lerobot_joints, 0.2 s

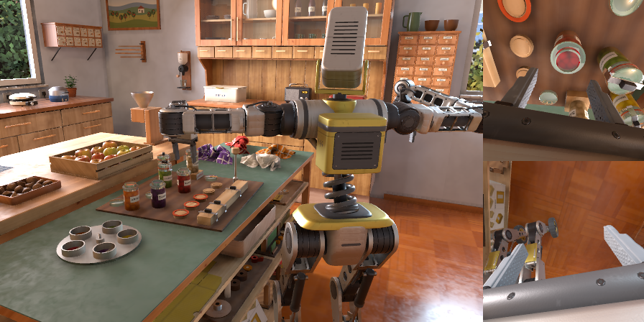R joints 9 87 10 128 -80 107 -140, 295 -360 228, 0 0 -100, 0 -100 0, 110. L joints 100 93 -100 98 93 -83 151, 366 501 149, 12 -7 -99, 55 83 1, 72. Torso joints 405. Base. Camera -1090 438 555, 95 -11 -28, -11 -99 1
{"right_j1.pos": 9.0, "right_j2.pos": 86.8, "right_j3.pos": 10.3, "right_j4.pos": 128.2, "right_j5.pos": -80.3, "right_j6.pos": 107.1, "right_j7.pos": -140.3, "right_grip.pos": 100, "left_j1.pos": 100.2, "left_j2.pos": 93.4, "left_j3.pos": -100.1, "left_j4.pos": 98.3, "left_j5.pos": 92.9, "left_j6.pos": -82.8, "left_j7.pos": 151.2, "left_grip.pos": 65, "t1.pos": 404.7, "forward.pos": 0.0, "left.pos": 0.0, "turn_left.pos": 0.0}

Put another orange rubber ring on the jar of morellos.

{"right_j1.pos": 9.0, "right_j2.pos": 86.9, "right_j3.pos": 10.3, "right_j4.pos": 128.2, "right_j5.pos": -80.3, "right_j6.pos": 107.0, "right_j7.pos": -140.4, "right_grip.pos": 100, "left_j1.pos": 98.4, "left_j2.pos": 98.9, "left_j3.pos": -99.4, "left_j4.pos": 108.4, "left_j5.pos": 90.8, "left_j6.pos": -84.9, "left_j7.pos": 147.8, "left_grip.pos": 65, "t1.pos": 404.7, "forward.pos": -0.1, "left.pos": 0.0, "turn_left.pos": 0.0}
